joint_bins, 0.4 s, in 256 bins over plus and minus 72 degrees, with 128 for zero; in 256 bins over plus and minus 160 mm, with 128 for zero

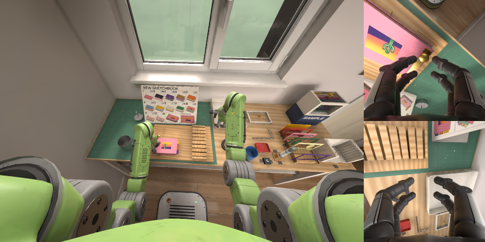R joints 4 -6 56 64 140 124 134, 573 -215 188, 25 4 -97, 97 -1 25, 39, tips 19 -28 147, 18 28 147, -18 28 147, -18 -28 147. L joints 0 -13 20 104 129 130 75, 428 218 79, 12 8 -99, -55 83 0, 30, tips 19 23 147, 18 -23 147, -18 -23 147, -18 23 146. Torso joints 778. Base. Head 2 55. Camera 105 3 835, 58 2 -82, 4 -100 0

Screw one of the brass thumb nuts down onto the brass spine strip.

128 128 128 128 128 128 128 80 128 128 128 128 128 128 128 128 128 128 128 128 126 134 123 125 111 144 202 60 128 128 128 128 128 128 128 128 128 128 128 128 128 128 128 128 128 128
